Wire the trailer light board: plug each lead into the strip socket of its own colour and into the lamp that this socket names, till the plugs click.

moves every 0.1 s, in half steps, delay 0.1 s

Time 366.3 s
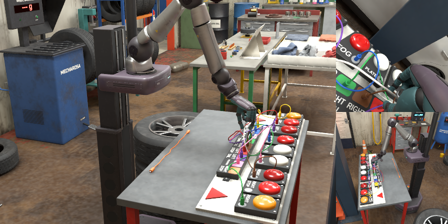C519 R578658657497598482591495460007t515531624i516562626m506544574r490540566l478539559e521526672

Rt500504500i501494500
Rt500504500i501494500
Rt500504500i501494500
Rt500504500
Rt500504500i500497499
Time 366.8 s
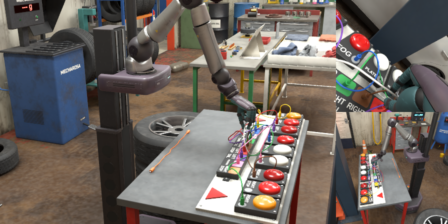C519 R578658657497598482591495460000t515537624i517553626m506544574r490540566l478539559e521526672

Rt500505500
Rt500505500
Rt500504498i501494498r500500499
Rt500504498m500500498r500500497l501500498
Rm500500497
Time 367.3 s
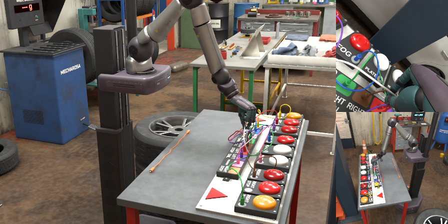C519 R578658657497598482591495460000t515540624i517552625m506544574r490540566l478539559e521526672

Rm500500497r500500497l500500497
Rm500500497r500501498
Rm500500497r500501498l500501498
hold
Rt500504499i501496499r500501499
R496494497
R496484493
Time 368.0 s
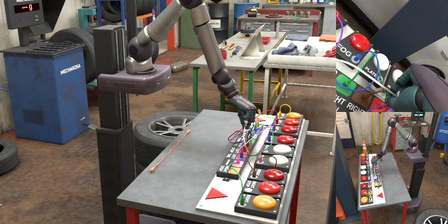C519 R578658657497598482591495460000t515540624i517551626m506544568r490541561l479540555e521526672

R493470486
R492456479
R490446476
R490442476t501509496i502490496
R490446476t502516494i503484493m500500498r500500498l500500499
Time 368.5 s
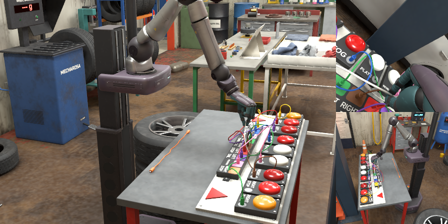C519 R577651654497598482591495460000t515540624i517550625m506544568r490541561l479540555e516520675

R491452478t502517493i503483492m500500497r500500497l500501498
R494464483i503483493m500500497
Rm500500497r500501497l500501498
Rm500501498l500501498
Rt502518493i503483492m500501498
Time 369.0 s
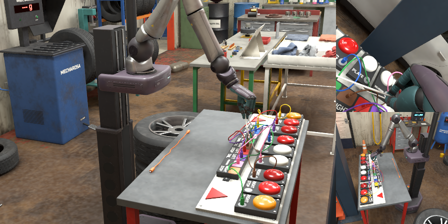C519 R577644651497598482592495460000t515540624i517549625m506544564r490542557l478542552e512515678

Rt502519493r499501499
Ri503483492
R495496496
R496498497
R499504503
R503510510
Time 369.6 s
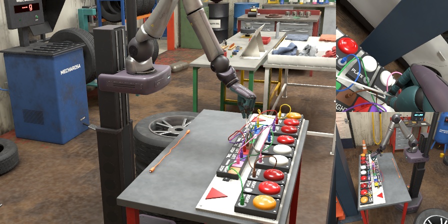C519 R576644651497598482592495460000t514541624i517549625m506545563r489543556l478542551e512515678

hold
R502506508
hold
hold
hold
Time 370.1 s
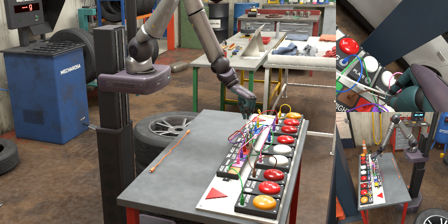C519 R577645652497598482591495460000t514541624i517549625m506545563r489543556l478542551e513516678

hold
hold
hold
R498498501
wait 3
Rt502514495i502486494
Rt502511497i502489496
Rt502509497i500491496
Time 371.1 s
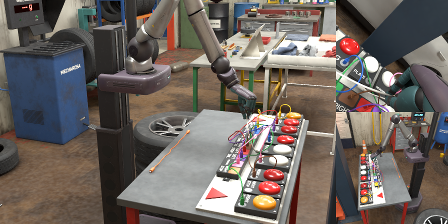C519 R577645652497598482591495460000t515541624i521549625m506545563r489543556l478542551e513516678

Rt500507498i497493497
Rt501506498i499493497m500500501r500500501l501499501
Rt502505499i500494498m500500502r500499502
Rm500499503l501499502
Rt502505499i501495498m500499503r500499502
Rt502504499m500500503r500500502l500499502
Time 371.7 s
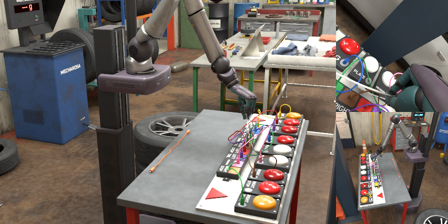C519 R577645653497598482591495460000t513540625i517550625m506544565r490542558l478541553e513516678

Rt502505498r500500502
Rt502506498m500500502l501499502
R496496497r500499502
R496492493496500502500m500500502
R495486489492500502500m500500501
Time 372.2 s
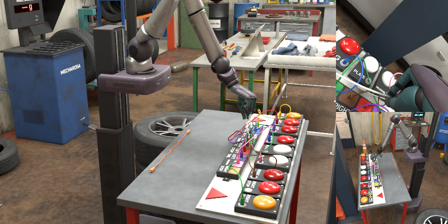C519 R577645652497598482591495460000t514539625i517548624m506544569r490541562l479540556e513516678

R493482486490500503500
R493478481487500505500t501507499
R490476476488502506500
R489472474486502507500
R488470472485502505500
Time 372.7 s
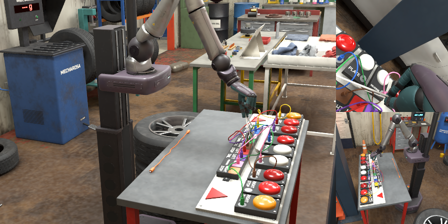C519 R576642649493596474592496460000t515538626i518547624m506544569r490541562l479540556e514514685

R490472471487502505500i500497499l500500501
R491474473488502504500
R491478473490502503500m500500501
hold
hold
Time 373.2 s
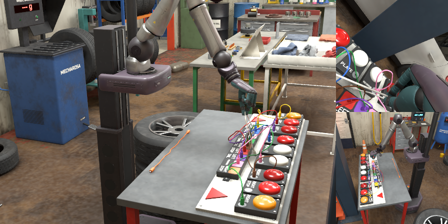C519 R575638646491594467592495460000t517538626i517548625m506544570r490541562l479540557e515513690

hold
hold
R498492501496500500500t498510497i501495498
R504490516492500502500t499515495i502491496m500500499l500500499
R511486535488502504500t499520493i503486494m500500497r500501498l500501498
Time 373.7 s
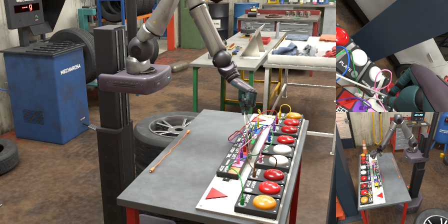C519 R576638647490593466592495460000t518537626i518548624m506544570r490541562l478540556e515513692

R518482549485506505500i502485494r500500497l501501498
R524476560484508508500m500500497r500501497l501501498
R524468564482512509500m500500497r500501497l500501498e511500582
R523462562482516509500m500500497l500500498e502498566
R518458561483520511500m500500497r500501498l500501498
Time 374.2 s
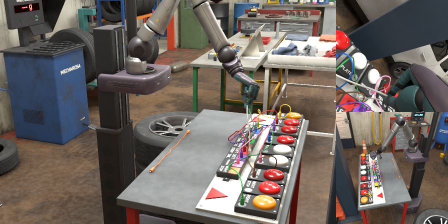C519 R580632657484588456589494455000t518538626i518548625m506544565r490542558l478541553e518512708

R511460562483528511500m500501498r500501498
R502464562484536513500l500501499
R494470559486542512500m500501499l500500499
R490474555488542511500
R489480544489536510500
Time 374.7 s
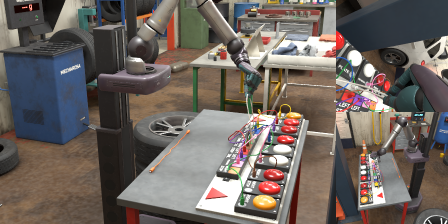C519 R581625669467582453577495436000t518538626i518548625m506545563r490543556l478542551e519514715

R491486531493528508500
R493492517
R495496507
hold
hold
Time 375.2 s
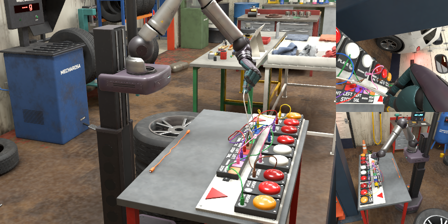C519 R580623674458579455569495428000t518538626i518548625m506545563r490543556l478542551e522516717

hold
hold
hold
R496498497
R495498496
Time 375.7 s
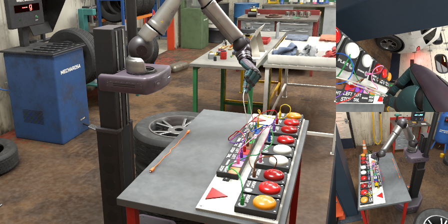C519 R580623674458579455569495428000t518538626i518548625m506545563r490543556l478542551e522516717

hold
hold
hold
hold
hold
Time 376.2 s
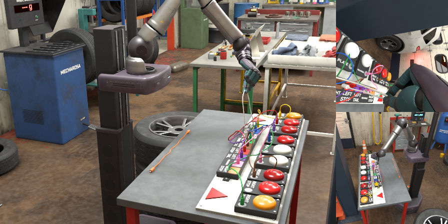C519 R580623673458579455569495428000t518538626i518548625m506545563r490543556l478542551e521515717

hold
hold
hold
hold
hold
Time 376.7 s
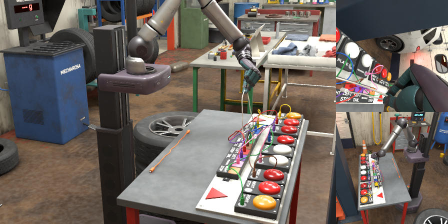C519 R580623673458579455569495428000t518538626i518548625m506545563r490543556l478542551e521515717

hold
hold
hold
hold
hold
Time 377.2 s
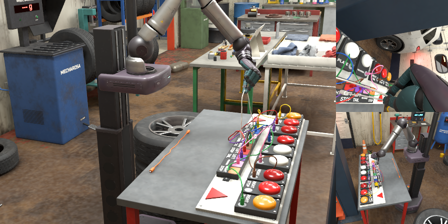C519 R580623673458579455569495428000t518538626i518548625m506545563r490543556l478542551e521515717

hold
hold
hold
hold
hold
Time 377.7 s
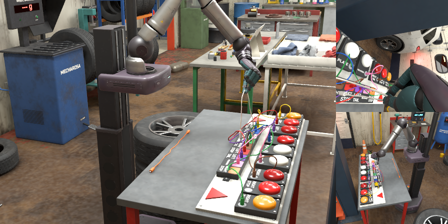C519 R580623673458579455569495428000t518538626i518548625m506545563r490543556l478542551e521515717

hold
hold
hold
R487502509498506501500
R474504520498512501500
R459510534496518502500
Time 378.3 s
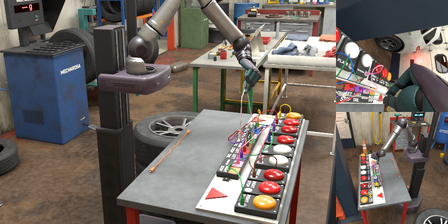C519 R579623674457578455568495427000t518538626i518548625m506545563r490543556l478542551e522516717

R449514542497520504500
R440522540497522504500e504508525
R434530534499520503500
R431538519499518503500
R432544508499514503500
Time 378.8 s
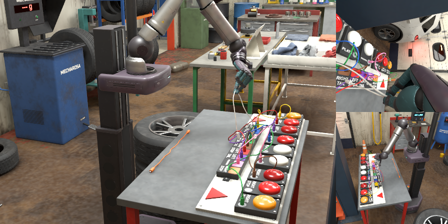C519 R568628682450577460557495418000t518538626i518548625m506545563r490543556l478542551e522517721

R432548499499510503500
R436552494500506500500
R445558501500502500500
R456562511500496500500
R477560530500490500500
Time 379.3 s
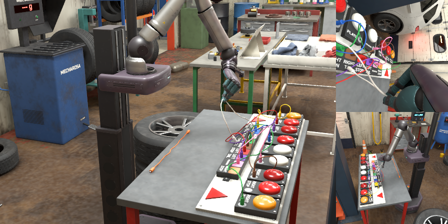C519 R556638682447576463553495415000t518538626i518548625m506545563r490543556l478542551e526520723

R499556546500484500500e525536541
R516550557502480499500e524538546
R526548561502478499500
R530546559500480500500
R530548559500480500500
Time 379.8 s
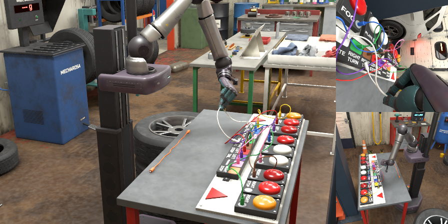C519 R557649691452576457562495422000t518538626i518548625m506545563r490543556l478542551e530528731

R531550556500482500500
R529550557502482499500
R528552555502484499500
R527554553502484499500
R525558550501484497500
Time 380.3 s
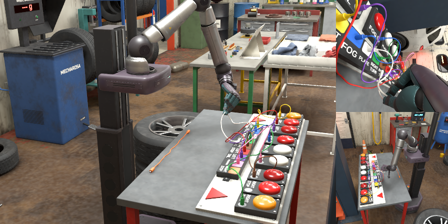C519 R564659703457576451571495430000t518538626i518548625m506545563r490543556l478542551e535537738

R522560547503486496500e516554539
R518560545504486495500e513554538
R516556539504488495500e510550533
R511546530e508542525
R507534519504494498500
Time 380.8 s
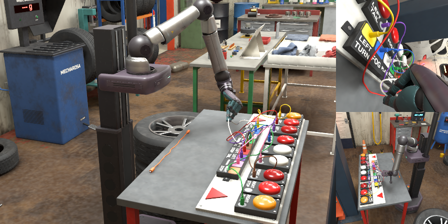C519 R569671712464578449578495437000t518538626i518548625m506545563r490543556l478542551e538547745

R504520512
R500508504
hold
hold
hold
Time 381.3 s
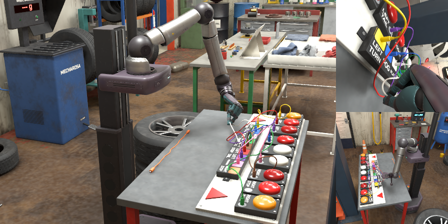C519 R570675714465579449579495439000t518538626i518548625m506545563r490543556l478542551e538550746

R498482492
R499462485
R502440477499502498500
R502426470
R503418467500504500500
R502414465500504500500
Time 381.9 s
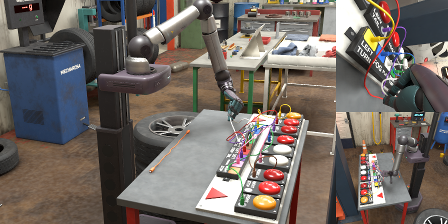C519 R571666711465579449578495438000t518538626i518548625m506545563r490543556l478542551e536540741

R504412464500504500500e469432466
R504412464500504500500e466436468
R506412463500504500500e465438466
R508414462500506500500e464442465
R510414461
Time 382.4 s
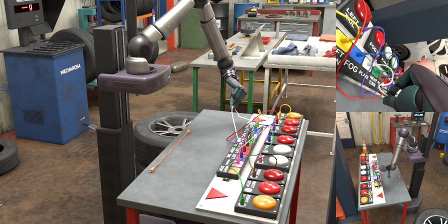C519 R572649704464579450577495436000t518538626i518548625m506545563r490543556l478542551e529527734

R510414459500506500500
R511414461500506500500
R509416460500508500500
R495420464498510501500
R478432471496514502500
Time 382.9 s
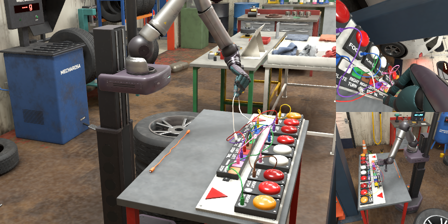C519 R575632696462579452574495433000t518538626i518548625m506545563r490543556l478542551e521517726

R456466489497516504500
R440502506497516504500
R429530514497516504500
R426544513497514504500e509514527
R432546503496512502500e512516523
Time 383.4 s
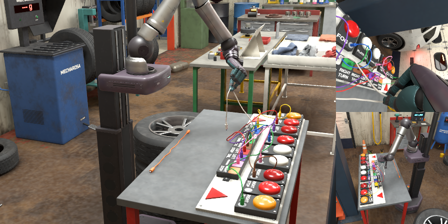C519 R565629695455577455567495426000t518538626i518548625m506545563r490543556l478542551e519515726

R440542492498510501500e512514519
R453534488
R467524488500506500500
hold
R490504494500502500500
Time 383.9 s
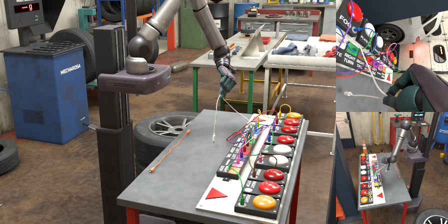C519 R555636695452576457562495422000t518538626i518548625m506545563r490543556l478542551e521517729

hold
hold
hold
hold
hold
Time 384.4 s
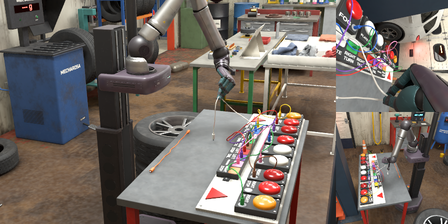C519 R555636694452576457562495422000t518538626i518548625m506545563r490543556l478542551e521517729

hold
hold
hold
hold
hold
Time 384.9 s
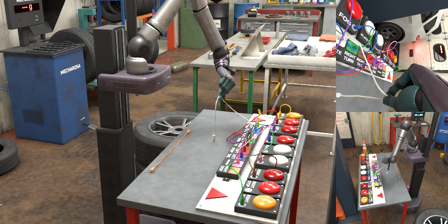C519 R555636694452576457562495422000t518538626i518548625m506545563r490543556l478542551e521517729

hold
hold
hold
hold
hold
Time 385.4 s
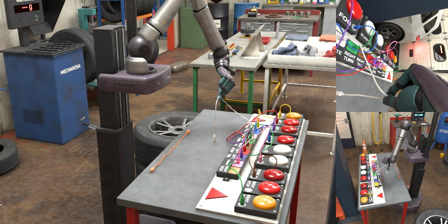C519 R555636694452576457562495422000t518538626i518548625m506545563r490543556l478542551e521517729

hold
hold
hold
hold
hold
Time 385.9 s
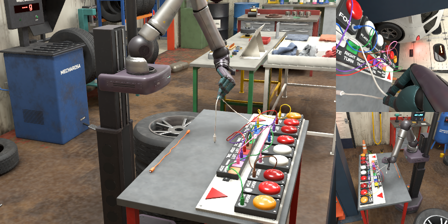C519 R555636694452576457562495422000t518538626i518548625m506545563r490543556l478542551e521517729

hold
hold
R493512495500498500500
R489526492500494500500
R493544499500492500500
R503554514500490500500
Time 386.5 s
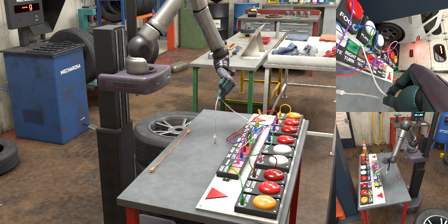C519 R554639693452576456563495423000t518538626i518548625m506545563r490543556l478542551e523519729

R516554532500490500500
R525552545502490499500
R529548553502490499500
R529548557502490499500
R528548555500490500500
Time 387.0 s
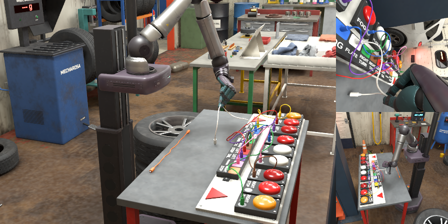C519 R558649701455576453568495427000t518538626i518548625m506545563r490543556l478542551e529528735

R530550554500490500500e523552540
R529550553500490500500
R529552553501490497500
R525554550501490497500
R525556548502490499500
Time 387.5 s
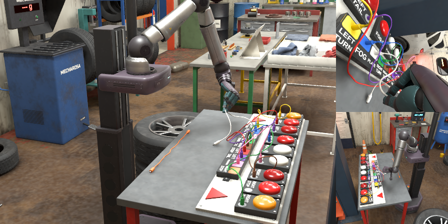C519 R565660712459576450573495432000t518538626i518548625m506545563r490543556l478542551e534539742

R523560545500490500500
R522562543500490500500
R519564537500490500500
R516560532502492499500
R510548524502494499500
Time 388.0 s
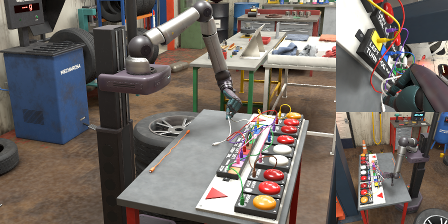C519 R570672720462576447577495437000t518538626i518548625m506545563r490543556l478542551e538551748

R506534517e504536521
R502520508e501522515
R499508503500498500500
hold
hold
